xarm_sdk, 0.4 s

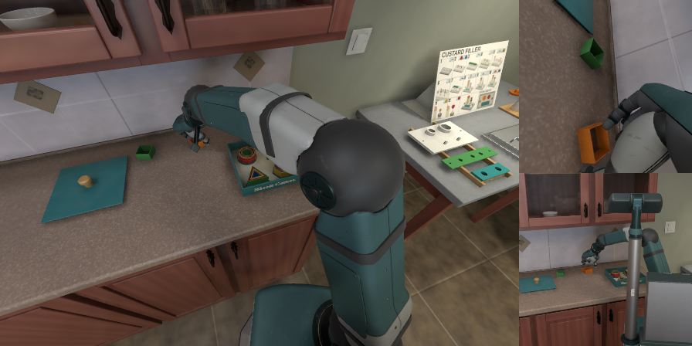R 513 437 981, 38 -12 -92, 30 95 0, 36, tips 15 11 124, 15 82 125, 6 43 74. Base. Head 6 50. Camera 17 181 1426, 64 7 -76, 11 -99 0
arm.set_servo_cartesian([512.8, 437.4, 980.6, 180.0, 23.3, 162.3])
arm.set_gripper_position(320)
arm.move_thumb(15.1, 11.5, 124.1)
arm.move_index(14.8, 81.7, 125.5)
arm.move_middle(6.3, 43.4, 74.2)
base.move(0.0, 0.0, 0.0)
head.move(6.1, 49.7)

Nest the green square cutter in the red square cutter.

arm.set_servo_cartesian([497.1, 534.3, 979.7, 179.8, 31.4, 176.1])
arm.set_gripper_position(321)
arm.move_thumb(15.3, 11.2, 124.1)
arm.move_index(14.8, 81.9, 125.5)
arm.move_middle(6.3, 43.4, 74.3)
base.move(0.1, 0.0, 0.0)
